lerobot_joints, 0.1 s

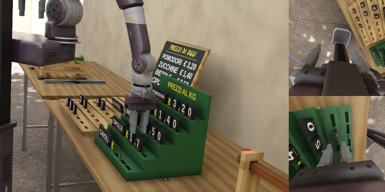R joints 99 25 66 70 0 19 -144, 7 -534 136, 0 0 -100, -70 71 -1, 28. L joints -9 -3 2 128 0 53 9, 316 146 455, 0 0 -100, 0 -100 0, 94. Torso joints 874. Base. Camera -1201 -1001 545, 91 34 -22, 37 -92 9
{"right_j1.pos": 98.8, "right_j2.pos": 24.8, "right_j3.pos": 66.2, "right_j4.pos": 69.7, "right_j5.pos": 0.5, "right_j6.pos": 19.0, "right_j7.pos": -143.8, "right_grip.pos": 29, "left_j1.pos": -9.2, "left_j2.pos": -3.1, "left_j3.pos": 2.4, "left_j4.pos": 128.1, "left_j5.pos": 0.0, "left_j6.pos": 52.6, "left_j7.pos": 9.2, "left_grip.pos": 100, "t1.pos": 874.0, "forward.pos": 0.0, "left.pos": 0.0, "turn_left.pos": 0.0}

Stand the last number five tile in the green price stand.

{"right_j1.pos": 93.4, "right_j2.pos": 18.1, "right_j3.pos": 70.4, "right_j4.pos": 77.1, "right_j5.pos": 0.9, "right_j6.pos": 14.4, "right_j7.pos": -138.8, "right_grip.pos": 29, "left_j1.pos": -9.2, "left_j2.pos": -3.0, "left_j3.pos": 2.4, "left_j4.pos": 128.1, "left_j5.pos": 0.0, "left_j6.pos": 52.6, "left_j7.pos": 9.2, "left_grip.pos": 100, "t1.pos": 874.0, "forward.pos": 0.1, "left.pos": 0.1, "turn_left.pos": 0.0}
